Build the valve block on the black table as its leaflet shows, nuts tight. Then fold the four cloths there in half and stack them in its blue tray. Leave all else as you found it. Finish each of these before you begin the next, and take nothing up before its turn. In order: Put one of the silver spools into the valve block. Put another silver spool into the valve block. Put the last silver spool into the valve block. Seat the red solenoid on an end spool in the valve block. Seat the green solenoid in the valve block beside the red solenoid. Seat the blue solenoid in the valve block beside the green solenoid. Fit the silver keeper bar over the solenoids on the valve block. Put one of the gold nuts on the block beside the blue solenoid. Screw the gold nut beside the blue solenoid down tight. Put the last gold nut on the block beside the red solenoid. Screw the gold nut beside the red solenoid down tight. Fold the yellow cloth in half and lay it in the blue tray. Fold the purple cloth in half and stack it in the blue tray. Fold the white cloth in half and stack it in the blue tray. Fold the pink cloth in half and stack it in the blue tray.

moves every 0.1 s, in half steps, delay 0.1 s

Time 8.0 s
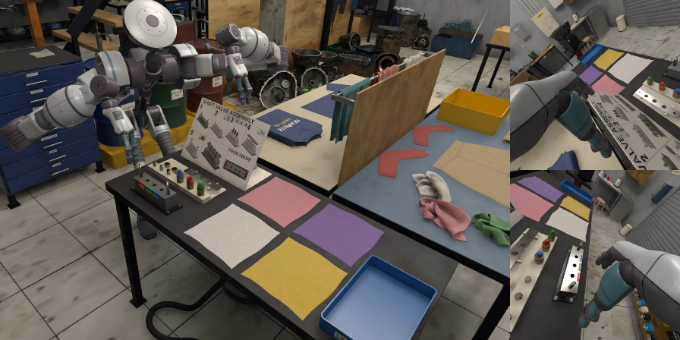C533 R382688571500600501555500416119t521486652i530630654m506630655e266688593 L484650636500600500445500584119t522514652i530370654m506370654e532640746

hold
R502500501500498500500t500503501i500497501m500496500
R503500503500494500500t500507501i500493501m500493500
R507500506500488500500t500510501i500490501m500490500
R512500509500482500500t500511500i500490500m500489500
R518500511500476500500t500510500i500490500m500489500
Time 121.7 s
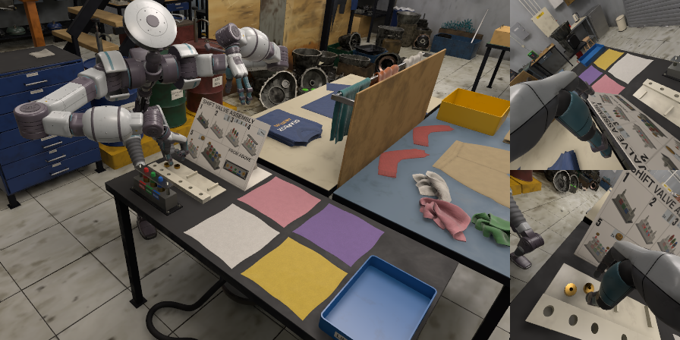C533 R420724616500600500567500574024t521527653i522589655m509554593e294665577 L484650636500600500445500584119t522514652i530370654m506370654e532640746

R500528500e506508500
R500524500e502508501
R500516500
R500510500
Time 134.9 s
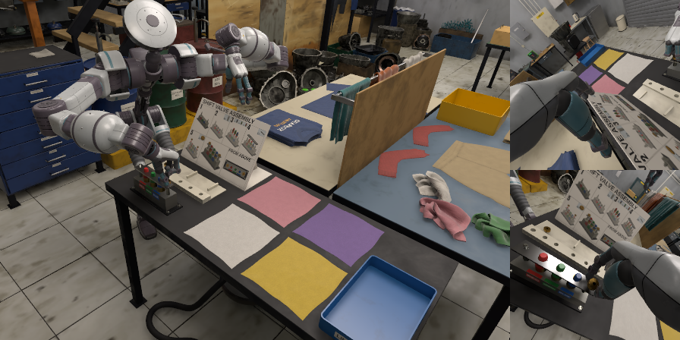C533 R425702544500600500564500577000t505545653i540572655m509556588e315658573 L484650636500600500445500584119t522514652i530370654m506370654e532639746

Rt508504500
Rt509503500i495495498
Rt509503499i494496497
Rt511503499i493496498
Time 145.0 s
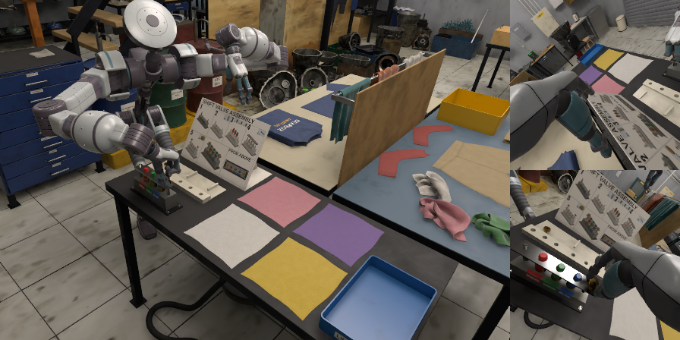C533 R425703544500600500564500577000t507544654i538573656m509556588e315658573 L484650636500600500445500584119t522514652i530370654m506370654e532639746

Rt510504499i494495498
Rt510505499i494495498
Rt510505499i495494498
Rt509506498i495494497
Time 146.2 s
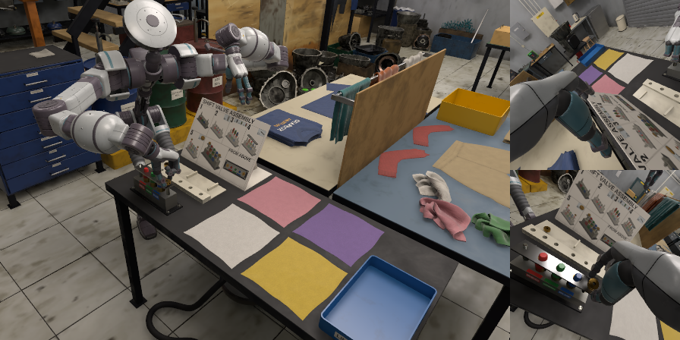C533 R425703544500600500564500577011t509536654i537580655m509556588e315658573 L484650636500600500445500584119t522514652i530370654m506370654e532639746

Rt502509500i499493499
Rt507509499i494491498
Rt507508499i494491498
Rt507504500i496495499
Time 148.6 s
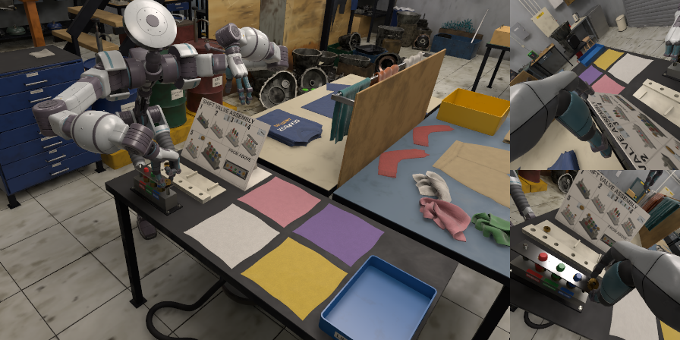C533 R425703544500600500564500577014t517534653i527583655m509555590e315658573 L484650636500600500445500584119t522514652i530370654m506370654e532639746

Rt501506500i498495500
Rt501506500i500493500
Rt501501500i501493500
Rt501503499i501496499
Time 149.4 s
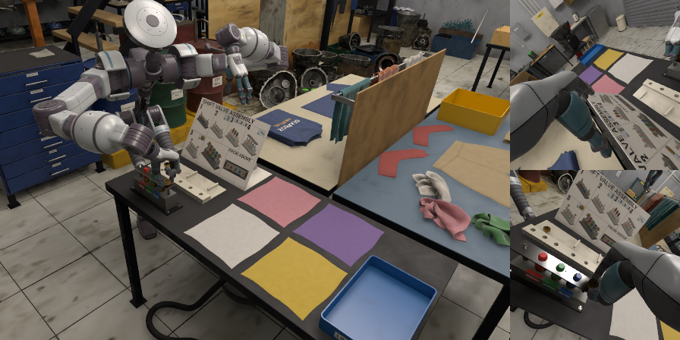C533 R425703544500600500564500577009t521537653i523579655m509554589e315658573 L484650636500600500445500584119t522514652i530370654m506370654e532639746

Rm500500496
Rm500500496
Rm500500496
hold
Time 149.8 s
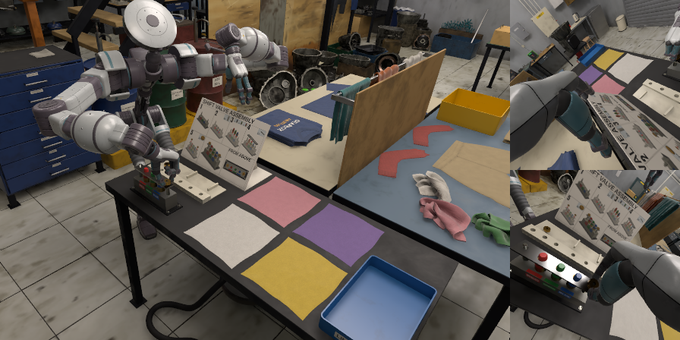C533 R425703544500600500564500577009t521537653i523579655m509554585e315658573 L484650636500600500445500584119t522514652i530370654m506370654e532639746

Rm500500496
hold
hold
Rm500501498
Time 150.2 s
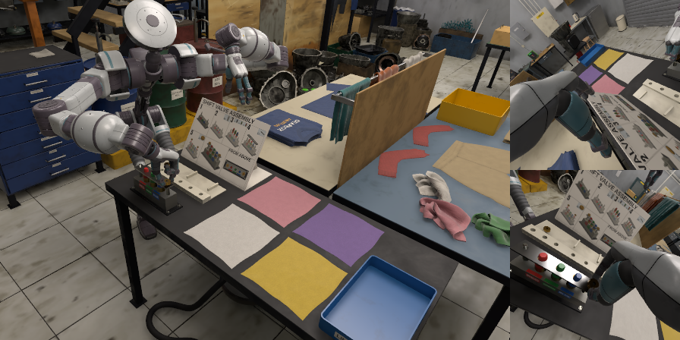C533 R425703544500600500564500577009t521537653i523579655m509554580e315658573 L484650636500600500445500584119t522514652i530370654m506370654e532639746

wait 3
Rt501506499i501495499m500500501
Rt500497500i500503500m500500503
Rt499495500i501505500m500500504
Rt494497500i506503500
Rt487502500i512498500m500500503
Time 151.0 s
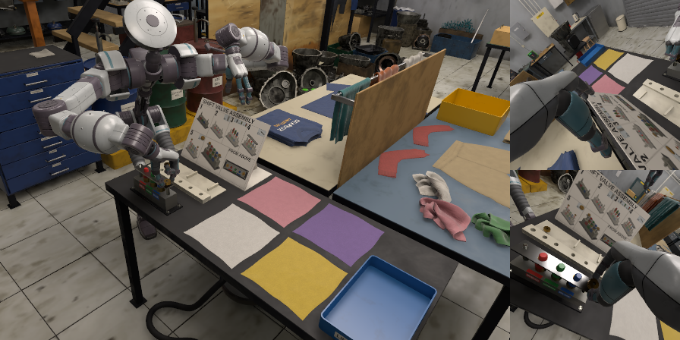C533 R425703544500600500564500577015t520534653i524583655m509555582e315658573 L484650636500600500445500584119t522514652i530370654m506370654e532639746

Rt483507500i515493500
Rt486509500i512491500m500500502
Rt495509500i505492500m500500502
Rt503510500i498491499
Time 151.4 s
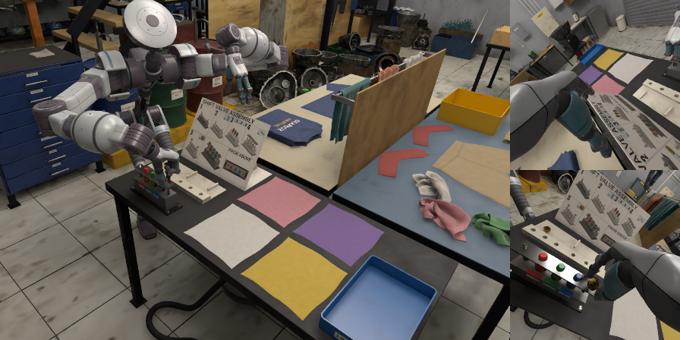C533 R425703544500600500564500577005t502540654i541576656m509555585e315658573 L484650636500600500445500584119t522514652i530370654m506370654e532639746

Rt508510499i495491498
Rt508506500i495493498
Rt508504499i496495498m500499501
Ri495495498
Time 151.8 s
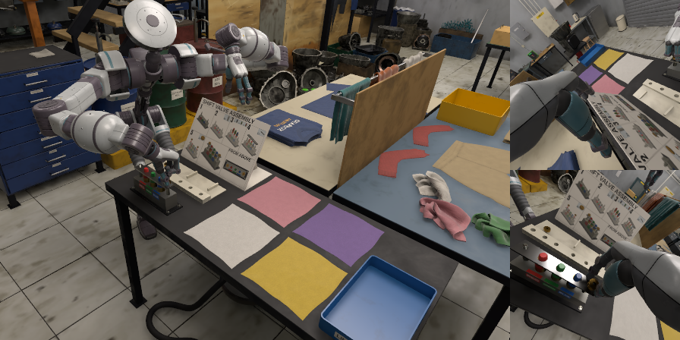C533 R425703544500600500564500577000t506545654i538572656m509555586e315658573 L484650636500600500445500584119t522514652i530370654m506370654e532639746

Rt509503499i495496498
Rt510503499i493496498
Rt512503499i493496498m500500501
Rt512504498i493495497
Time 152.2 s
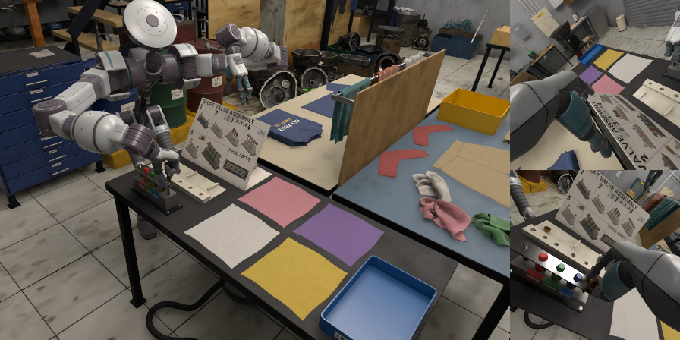C533 R425703544500600500564500577004t510541653i533576656m509555587e315658573 L484650636500600500445500584119t522514652i530370654m506370654e532639746

Rt511506498i493494498
Rt510507498
Rt505500500i496500500
Rt503497500i499503500
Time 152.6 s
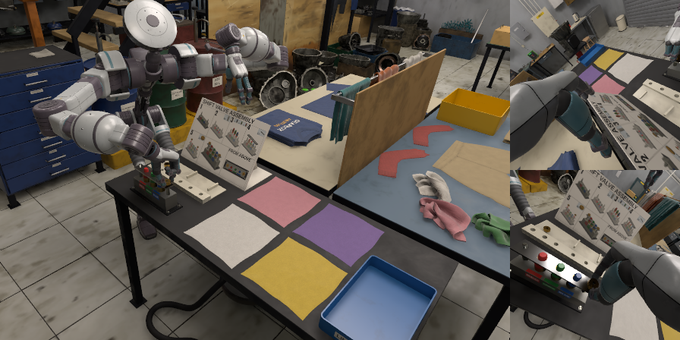C533 R425703544500600500564500577010t519537654i524580656m509555588e316658573 L484650636500600500445500584119t522514652i530370654m506370654e532639746

Rt502496500i500504500
Rt498497500i504503500
Rt490501500i510499500
R500502500t484506500i514494500
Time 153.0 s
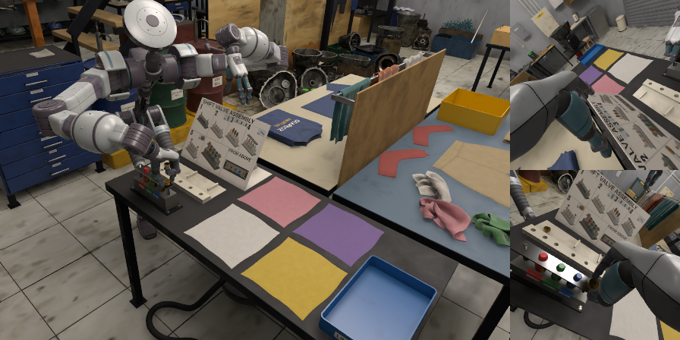C533 R425703544500600500564500577015t519533654i526584656m509555588e315658573 L483650636500600500445500584119t522514652i530370654m506370654e532639746

Rt484509499i514491499
Rt491509499i508491499
Rt500509500i501492499
Rt506509500i495491499
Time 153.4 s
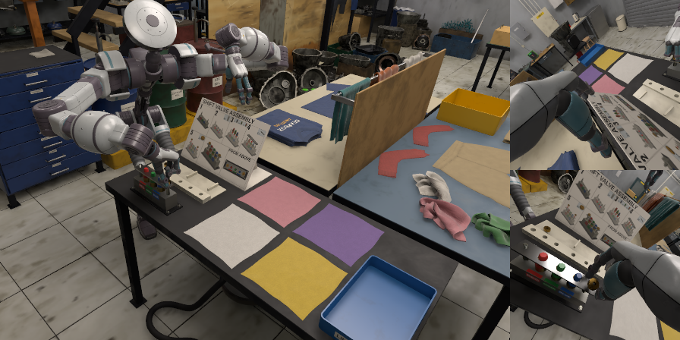C533 R425703544500600500564500577002t502542653i541574655m509555588e315658573 L484650636500600500445500584119t522514652i530370654m506370654e532639746

Rt508509499i494491498
Rt507505500i495494499
Rt508503500i495495498
Rt510503500i495495498
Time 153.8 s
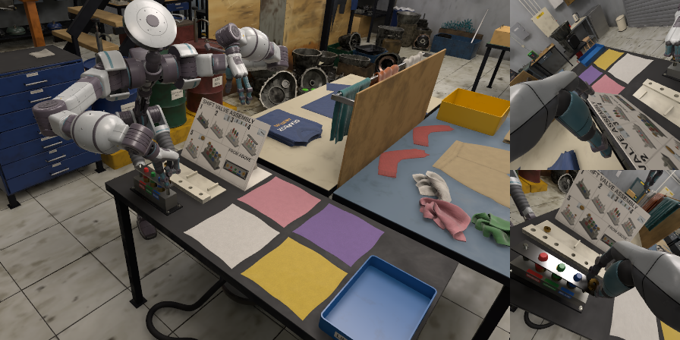C533 R425703544500600500564500577000t505545653i538573656m509555588e315658573 L484650636500600500445500584119t522514652i530370654m506370654e532639746

Rt511503499i494495497
Rt511504498i493495497
Rt511504498i492495497
Rt511505498i493494498
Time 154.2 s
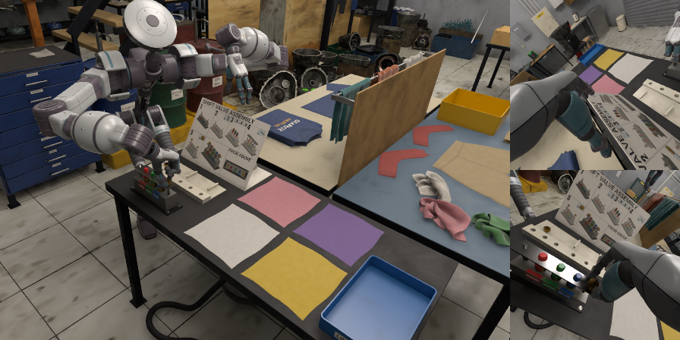C533 R425703544500600500564500577006t513540654i531578656m509555588e316658573 L484650636500600500445500584119t522514652i530370654m506370654e532639746

Rt509507498i494493498
Rt508507498
Rt502498500i498502500
Rt501495500i500504500
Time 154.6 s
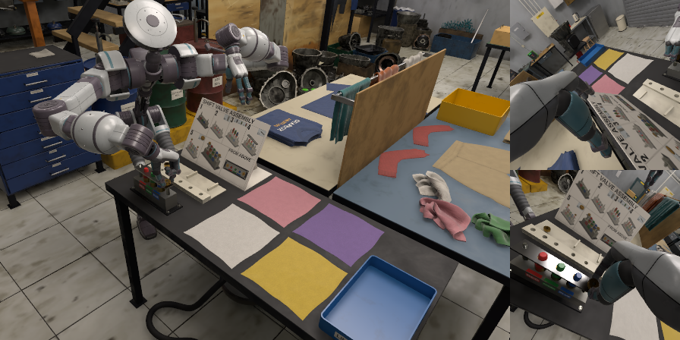C533 R425703544500600500564500577009t520538654i523579656m509555588e316659573 L484650636500600500445500584119t522514652i530370654m506370654e532639746

Rt499495500i502504500
Rt493498500i507501500
Rt486503500i513497500
Rt483509500i515492500
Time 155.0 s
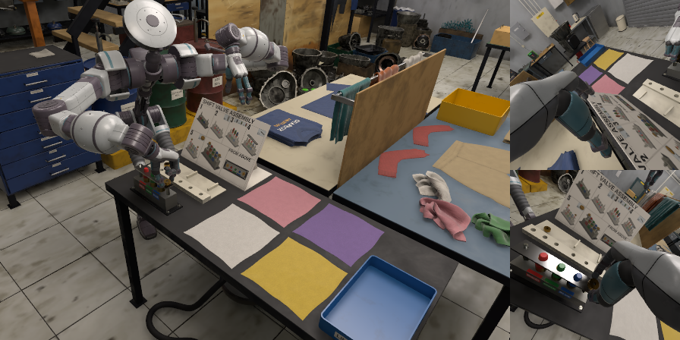C533 R425703544500600500564500577015t516533654i528583656m509555588e315658573 L483650636500600500445500584119t522514652i530370654m506370654e532639746

Rt488510500i511491500
Rt497510499i504492499
Rt505510499i497491498
Rt508509499i494491498
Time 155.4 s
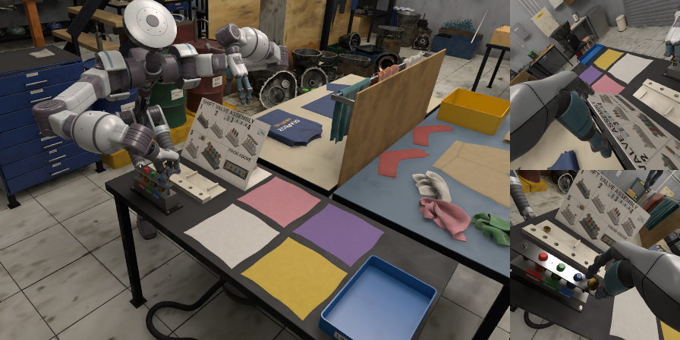C533 R425703544500600500564500577000t503544654i541573655m509555588e315658573 L484650636500600500445500584119t522514652i530370654m506370654e532639746

Rt507504500i495494499
Rt507503500i496495499
Rt508502500i495496498
Rt509502500i494496498
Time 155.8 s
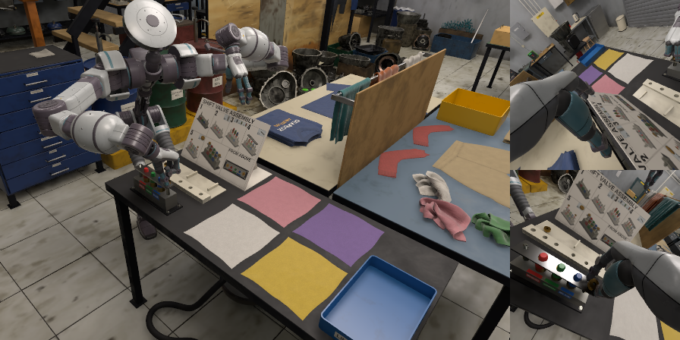C533 R425703544500600500564500577000t506545653i537572656m509555588e315658573 L484650636500600500445500584119t522514652i530370654m506370654e532639746

Rt510502499i493497498
Rt511503498i493496497
Rt512505498i493495498
Rt511506498i494494498
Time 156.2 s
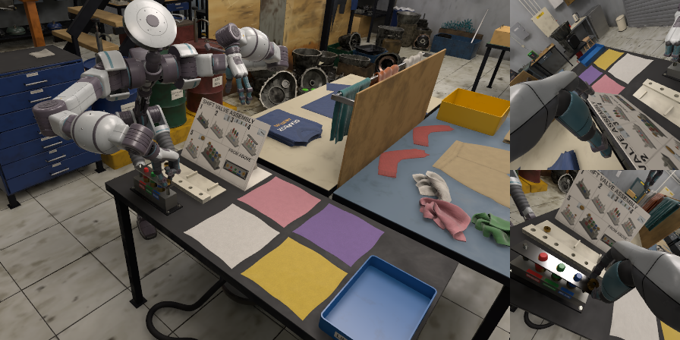C533 R425703544500600500564500577007t513539653i530578656m509555588e315658573 L484650636500600500445500584119t522514652i530370654m506370654e532639746

Rt510507498i496493498
Rt504499500i497500500
Rt502496500i499504500
Rt501496500i500504500
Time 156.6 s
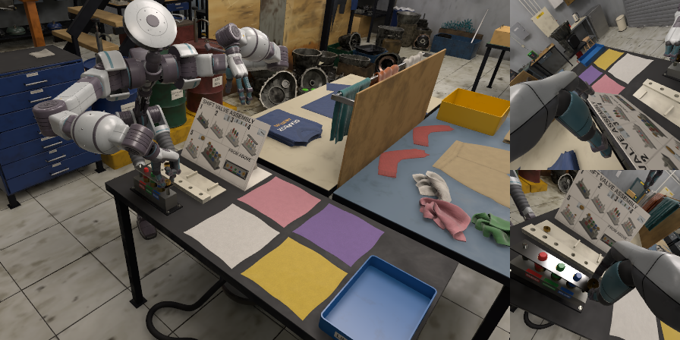C533 R425703544500600500564500577011t519536654i523580656m509555588e316658573 L484650636500600500445500584119t522514652i530370654m506370654e532639746

Rt497498500i505503500
Rt489502500i511499500
Rt484507500i515494500
Rt485509500i514491500
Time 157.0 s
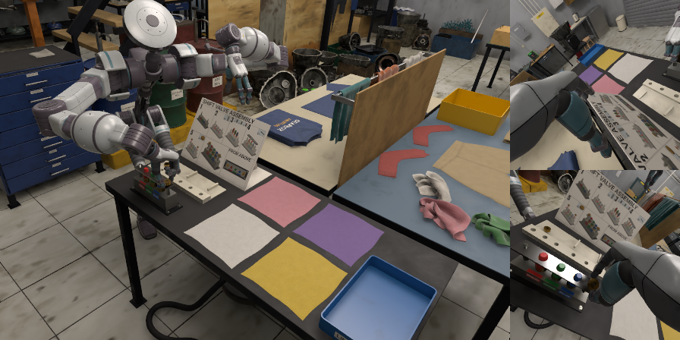C533 R425703544500600500564500577014t513534654i531583656m509555588e315658573 L483650636500600500445500584119t522514652i530370654m506370654e532639746

Rt493509499i507491499
Rt502509499i499491498
Rt507510499i494491498
Rt508506501
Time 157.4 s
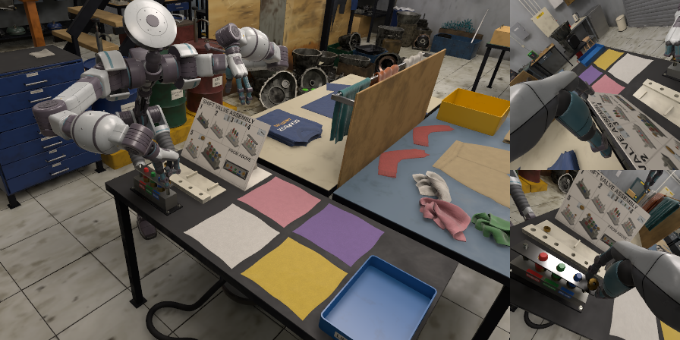C533 R425703544500600500564500577000t504545653i540572655m509555588e315658573 L484650636500600500445500584119t522514652i530370654m506370654e532639746

hold
Rt508503500i495495498
Rt509503499i494495498
Rt511502499i494496498
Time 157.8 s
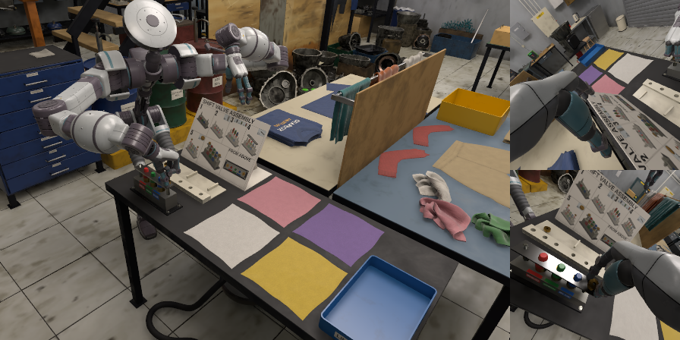C533 R425703544500600500564500577000t506544654i537574656m509555588e315658573 L484650636500600500445500584119t522514652i530370654m506370654e532639746

Rt512503498i493495497
Rt513504498i493495497
Rt512506498i493494498
Rt510507498i494493498
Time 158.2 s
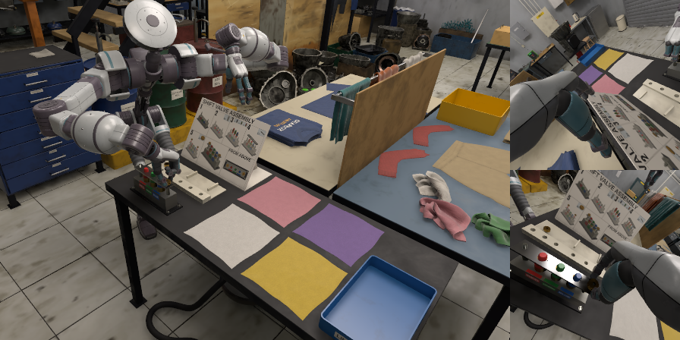C533 R425703544500600500564500577008t515539653i528579655m509555588e316658573 L484650636500600500445500584119t522514652i530370654m506370654e532639746

Rt505499500i496500500
Rt503497500i499502500
Rt501495500i500504500
Rt499496500i503503500
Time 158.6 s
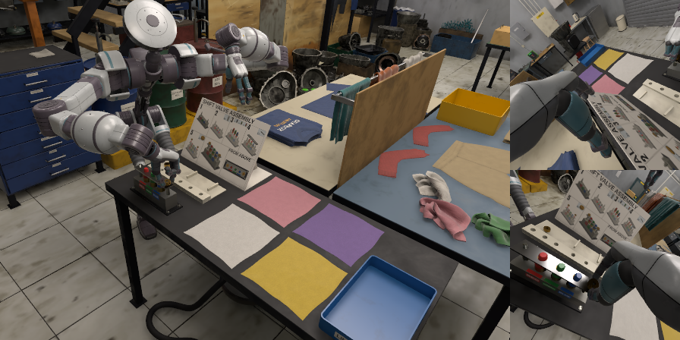C533 R425703544500600500564500577012t520536654i523582656m509555588e315658573 L484650636500600500445500584119t522514652i530370654m506370654e532639746

Rt491499500i508500500
Rt485505500i514495500
Rt484509500i515491500
Rt490510499i510491499
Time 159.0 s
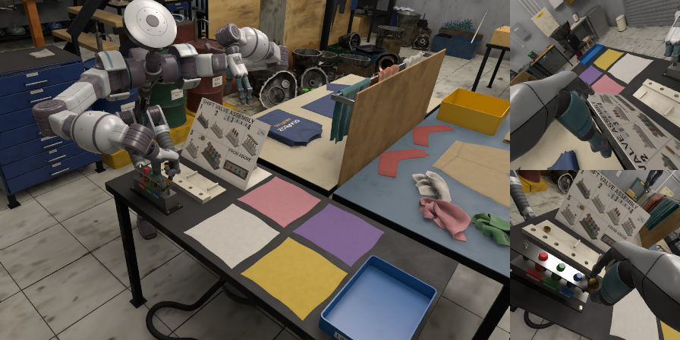C533 R425703544500600500564500577012t509535654i535581656m509555588e315658573 L484650636500600500445500584119t522514652i530370654m506370654e532639746

Rt499510499i502492499
Rt505510499i496491498
Rt507509500i494491499
Rt507504501i495494499
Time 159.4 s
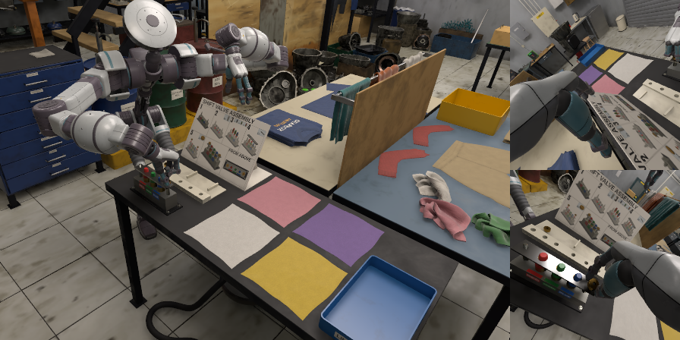C533 R425703544500600500564500577000t505546653i539571655m509555588e315658573 L484650636500600500445500584119t522514652i530370654m506370654e532639746

Rt508503500i496495498
Rt508502500i495496498
Rt509502499i494496498
Rt510503499i493496498
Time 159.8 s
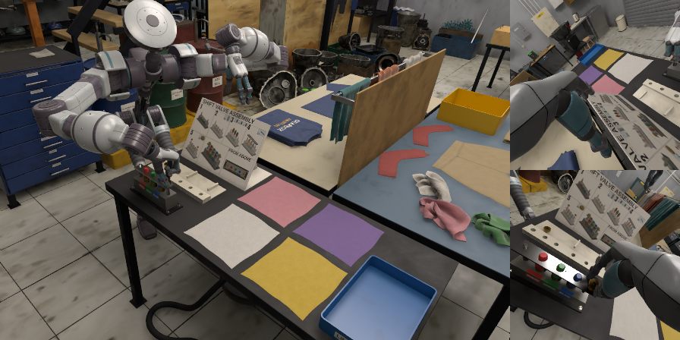C533 R425703544500600500564500577000t508544654i536574656m509555588e315658573 L484650636500600500445500584119t522514652i530370654m506370654e532639746

Rt511503498i493496497
Rt511505498i493495497
Rt511506498i494494498
Rt509507498i496493498
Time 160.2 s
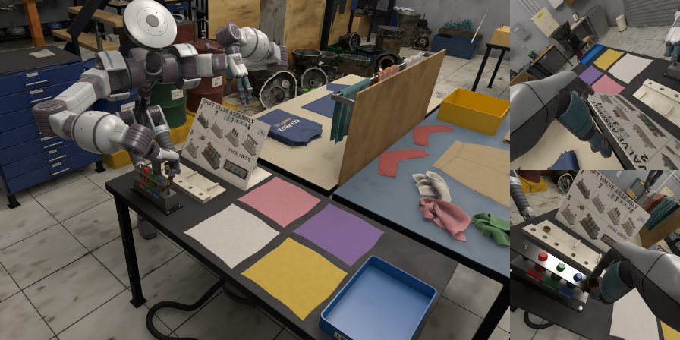C533 R425703544500600500564500577008t516539654i527579655m509555588e315658573 L484650636500600500445500584119t522514652i530370654m506370654e532639746

Rt504498500i497501500
Rt502495500i499504500
R500500500t500495500i501504500
Rt494498500i506502500
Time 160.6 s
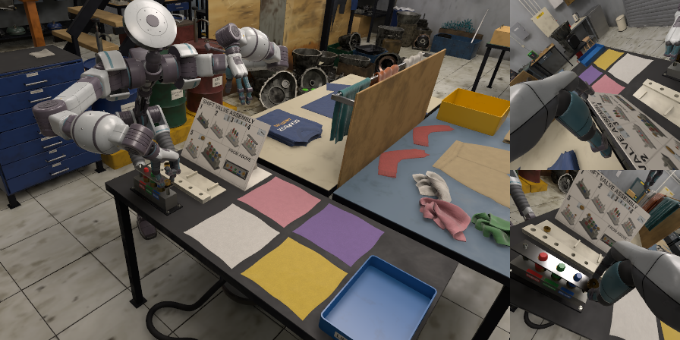C533 R425703544500600500564500577013t521535654i523582656m509555588e315658573 L484650636500600500445500584119t522514652i530370654m506370654e532639746

Rt487503500i512498500
Rt483508500i515493500
Rt486509500i512491500
Rt495509499i505491499
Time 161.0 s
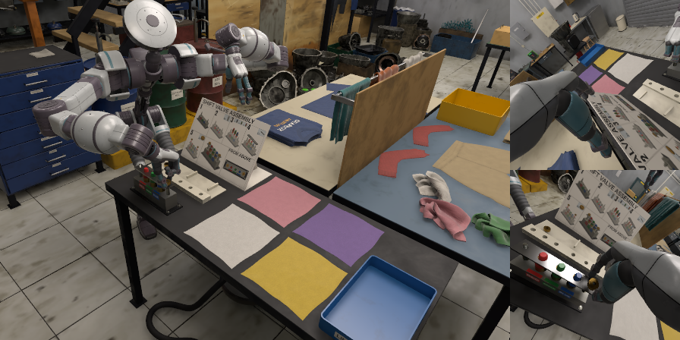C533 R425703544500600500564500577009t505537654i538579656m509555588e315658573 L484650636500600500445500584119t522514652i530370654m506370654e532639746

Rt504510499i498491499
Rt508510499i495491498
Rt508505500i495494499
Rt507503500
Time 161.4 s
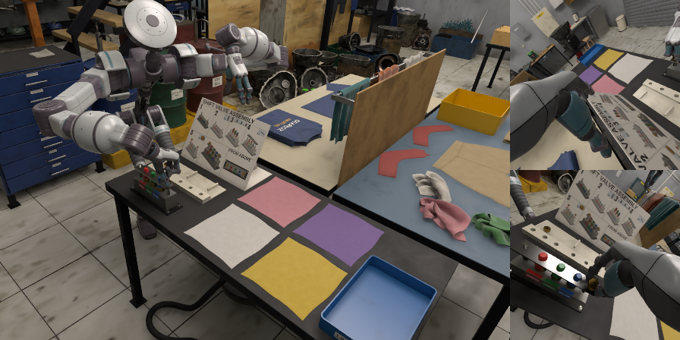C533 R425703544500600500564500577000t505546653i539572656m509555588e315658573 L484650636500600500445500584119t522514652i530370654m506370654e532639746

Rt508503500i495495498
Rt509502500i494496498
Rt510502499i493496497
Rt512503498i493496497
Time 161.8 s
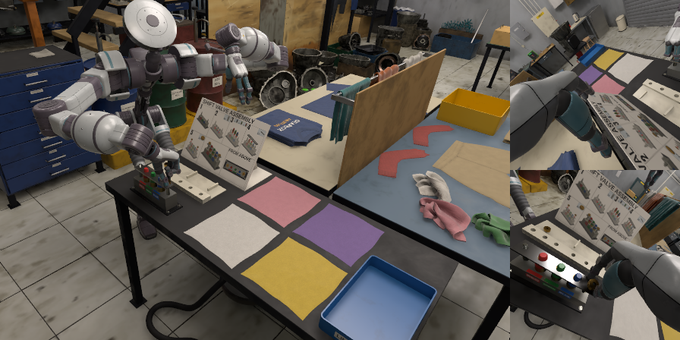C533 R425703544500600500564500577002t508543654i535575656m509555588e316658573 L484650636500600500445500584119t522514652i530370654m506370654e532639746

Rt512504498i493495497
Rt512506498i494494498
Rt510507498i495492498
Rt505499500i496500500
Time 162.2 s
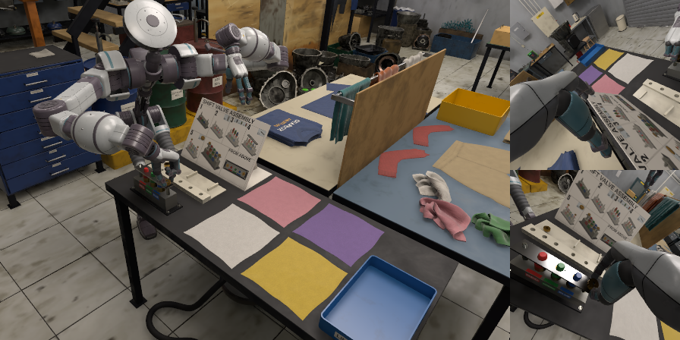C533 R425703544500600500564500577009t517538653i526580655m509555588e316659573 L484650636500600500445500584119t522514652i530370654m506370654e532639746

Rt503496500i499503500
Rt501495500i500504500
Rt498497500i504503500
Rt490501500i510499500
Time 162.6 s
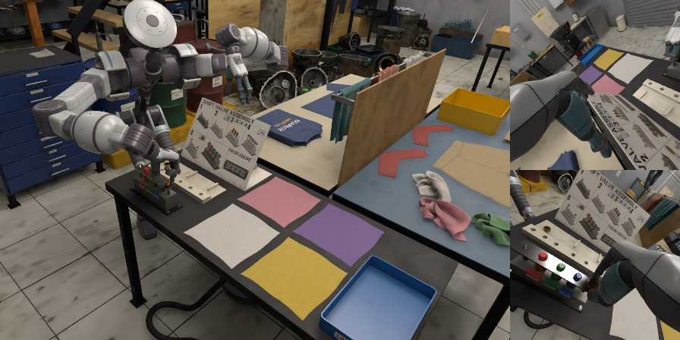C533 R425703544500600500564500577015t520534653i523583656m509555588e315658573 L483650636500600500445500584119t522514652i530370654m506370654e532639746

Rt485506500i515494500
Rt484510500i514491500
Rt491509500i508491500
Rt500509500i500492499
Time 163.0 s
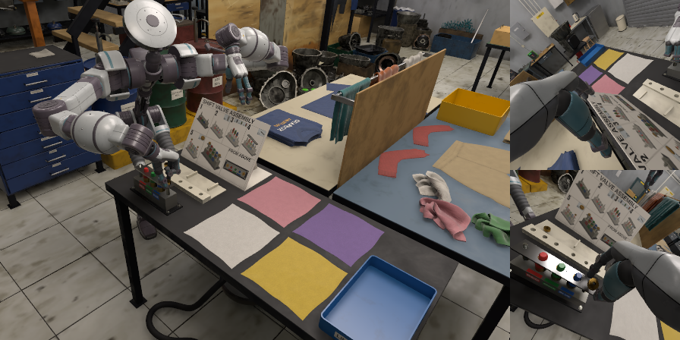C533 R425703544500600500564500577006t503539654i540577656m509555588e315658573 L484650636500600500445500584119t522514652i530370654m506370654e532639746

Rt507510499i496491498
Rt508509499i494491498
Rt507505499i495494498
Rt508503500
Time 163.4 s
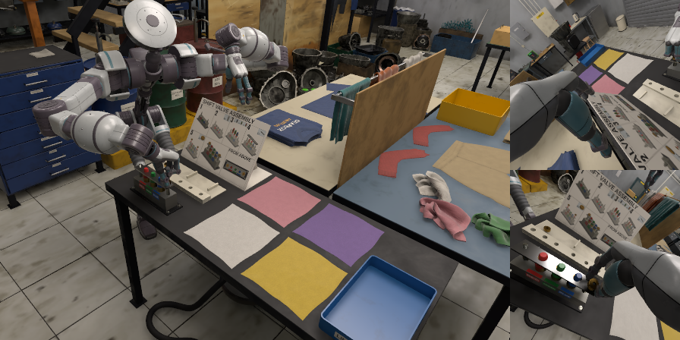C533 R425703544500600500564500577000t505546653i539573656m509555588e315658573 L484650636500600500445500584119t522514652i530370654m506370654e532639746

Rt509503500i495495498
Rt510503499i494495498
Rt510503498i492496497
Rt511504498i492495497
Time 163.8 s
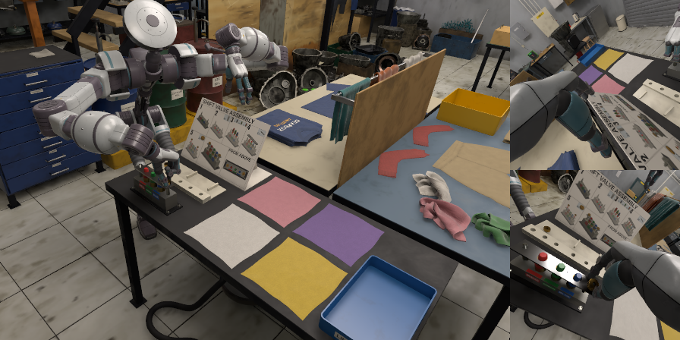C533 R425703544500600500564500577003t510541654i534576656m509555588e316659573 L484650636500600500445500584119t522514652i530370654m506370654e532639746

Rt511505498i493494497
Rt510506498i495493498
Ri497492498
Rt502498500i498502500
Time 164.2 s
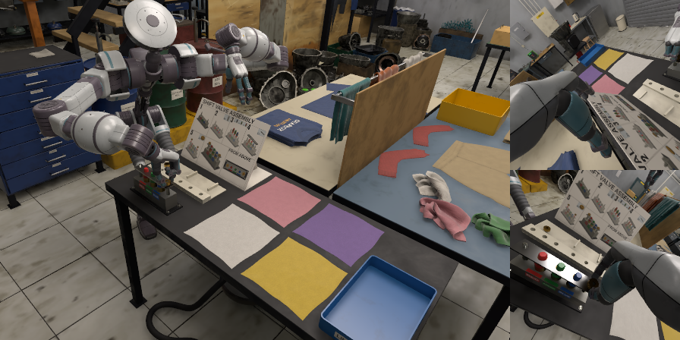C533 R425703544500600500564500577009t519538653i525579655m509555588e316659573 L484650636500600500445500584119t522514652i530370654m506370654e532639746

Rt500495500i499505500
Rt498495500i501504500
Rt493498500i507501500
R500502500t487503500i513496500
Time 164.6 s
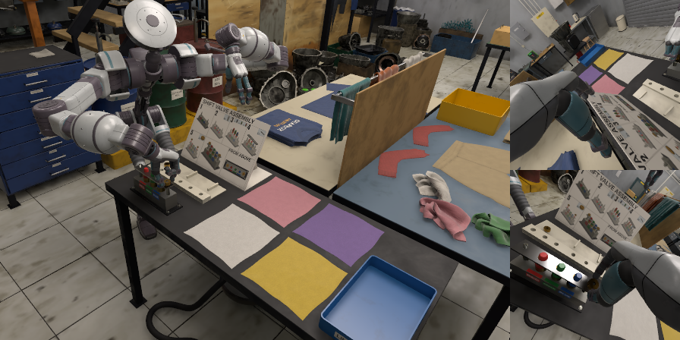C533 R425703544500600500564500577015t519533653i524583655m509555588e315658573 L483650636500600500445500584119t522514652i530370654m506370654e532639746

Rt484508500i515492500
Rt488510500i511491500
Rt497510499i504492499
Rt504510499i497491498
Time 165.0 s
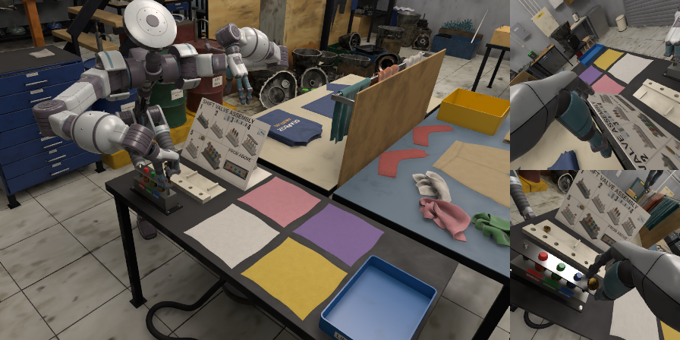C533 R425703544500600500564500577004t502541654i541575656m509555588e315659573 L484650636500600500445500584119t522514652i530370654m506370654e532639746

Rt508509499i495491498
Rt507504500i495494499
Rt507503501i496495499
Rt508502500i495496498
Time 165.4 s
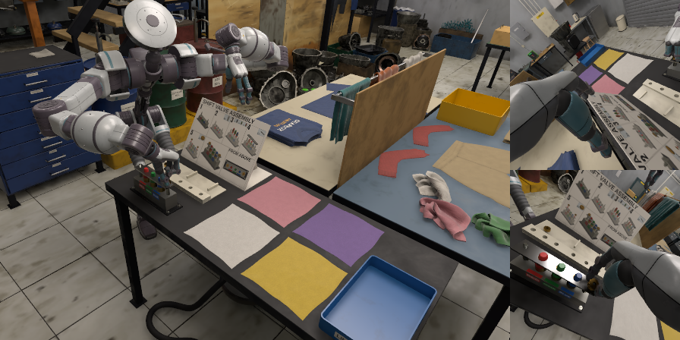C533 R425703544500600500564500577000t506546653i538572656m509555588e315659573 L484650636500600500445500584119t522514652i530370654m506370654e532639746

Rt509502500i494496498
Rt511502499i493496498
Rt512503499i493496498
Rt512504498i493495498
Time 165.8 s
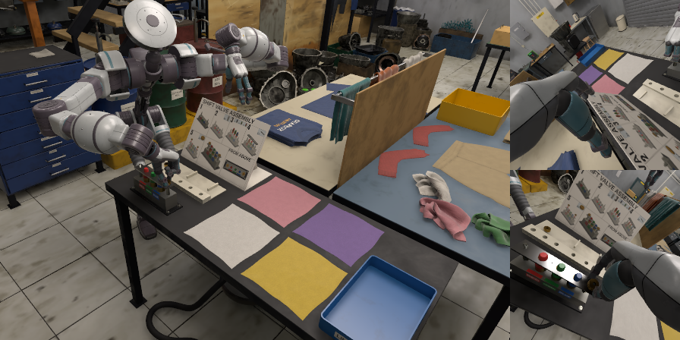C533 R425703544500600500564500577004t510541654i532577656m509555588e315659573 L484650636500600500445500584119t522514652i530370654m506370654e532639746

Rt511506498i493494498
Rt509507498
Rt505499499i497501499
Rt502496499i499504499
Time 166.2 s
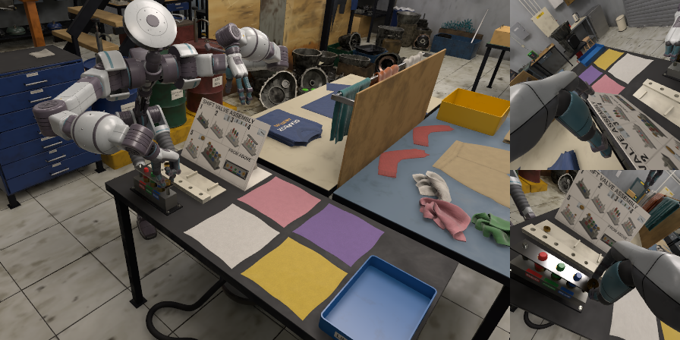C533 R425703544500600500564500577010t519537654i524579656m509555588e316659573 L484650636500600500445500584119t522514652i530370654m506370654e532639746

Rt501496500i500504500
Rt496498500i505502500
Rt489502500i511498500
Rt484507500i515494500
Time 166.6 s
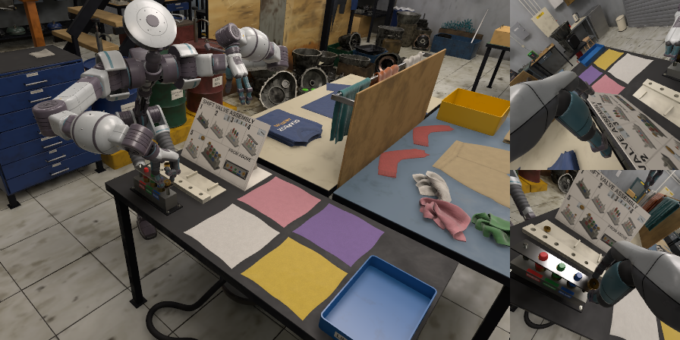C533 R425703544500600500564500577015t518533653i526583656m509555588e315659573 L483650636500600500445500584119t522514652i530370654m506370654e532639746

Rt485509500i513491500
Rt493509500i507492500
Rt502509500i500491499
Rt507510499i495491498
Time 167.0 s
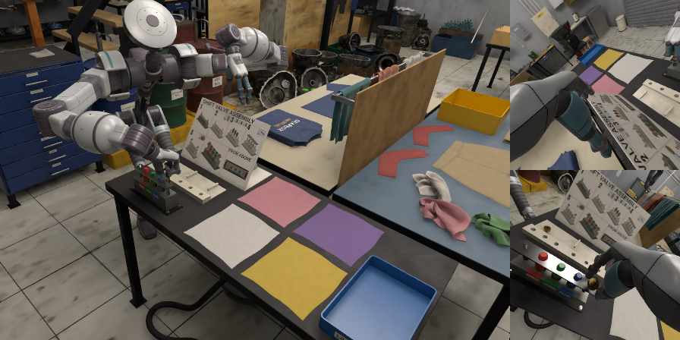C533 R425703544500600500564500577001t502542654i541574656m509555588e315659573 L484650636500600500445500584119t522514652i530370654m506370654e532639746

Rt509506500
Ri495494498
Rt508503500i495495498
Rt509503499i494495498
